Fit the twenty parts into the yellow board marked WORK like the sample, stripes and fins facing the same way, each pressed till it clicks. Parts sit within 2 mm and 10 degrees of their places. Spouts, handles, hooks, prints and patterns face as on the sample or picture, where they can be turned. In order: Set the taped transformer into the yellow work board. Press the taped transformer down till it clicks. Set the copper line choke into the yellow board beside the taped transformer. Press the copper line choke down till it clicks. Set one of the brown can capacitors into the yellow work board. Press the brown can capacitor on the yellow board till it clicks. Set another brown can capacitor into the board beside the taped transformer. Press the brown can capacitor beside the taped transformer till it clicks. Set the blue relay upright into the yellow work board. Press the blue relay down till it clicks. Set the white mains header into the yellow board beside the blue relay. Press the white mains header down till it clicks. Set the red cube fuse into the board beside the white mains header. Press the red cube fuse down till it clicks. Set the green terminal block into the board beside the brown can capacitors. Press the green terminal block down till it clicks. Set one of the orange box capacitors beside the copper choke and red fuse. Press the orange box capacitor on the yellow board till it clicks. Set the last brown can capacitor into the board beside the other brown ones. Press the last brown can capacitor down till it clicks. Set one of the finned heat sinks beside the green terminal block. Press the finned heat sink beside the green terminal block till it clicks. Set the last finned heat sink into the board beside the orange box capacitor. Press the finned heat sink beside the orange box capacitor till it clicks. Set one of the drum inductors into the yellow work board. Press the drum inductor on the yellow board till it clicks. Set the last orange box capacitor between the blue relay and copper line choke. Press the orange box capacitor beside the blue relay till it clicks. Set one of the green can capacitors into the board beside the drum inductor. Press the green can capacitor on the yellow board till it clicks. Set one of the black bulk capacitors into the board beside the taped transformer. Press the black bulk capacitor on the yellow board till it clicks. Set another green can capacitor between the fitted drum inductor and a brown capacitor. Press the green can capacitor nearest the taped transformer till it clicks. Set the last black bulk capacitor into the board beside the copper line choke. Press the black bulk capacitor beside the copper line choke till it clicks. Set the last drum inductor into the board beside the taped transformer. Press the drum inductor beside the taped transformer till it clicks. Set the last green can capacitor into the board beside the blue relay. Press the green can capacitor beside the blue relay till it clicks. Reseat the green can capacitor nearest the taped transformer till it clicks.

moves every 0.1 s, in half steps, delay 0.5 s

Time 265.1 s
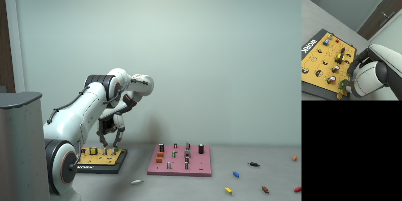C513 R456635620498600501403498526008t530545676i530590678m508557591r486553583l470554577e463559518

R503534495501500504500t500479503
R503524495t500479503
R511508491501504504500t500479503
R524488485503512503500t500481502
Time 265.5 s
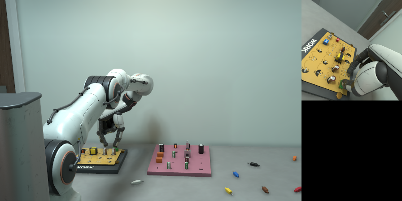C513 R456635620499600500403499526008t531544677i530590678m508557591r486553583l470554577e462559518

R540472477503524503500t501486501
R550462469504536502500t499509499
R556468464504542499500t500516498
R562478459503548497500t499516498
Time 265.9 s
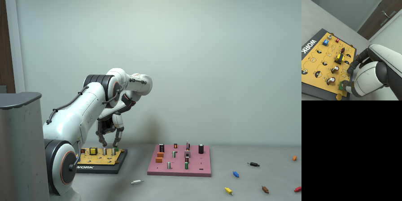C513 R455635620499600500404498526012t530540678i530590678m508557591r486553583l470554577e462557517

R569484455502554496500
R572488452502556496500t500504499
R574492454502556496500
R572496455502556496500
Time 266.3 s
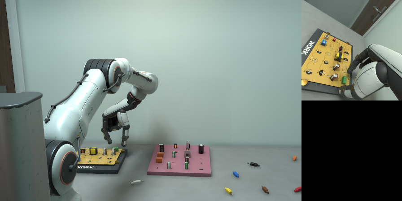C513 R465630615498600502411498546024t530529679i530590678m508557591r486553583l470554577e465537507

R572498455500556494500
R571500457499554496500
R569504458499554496500
R564510462498550494500
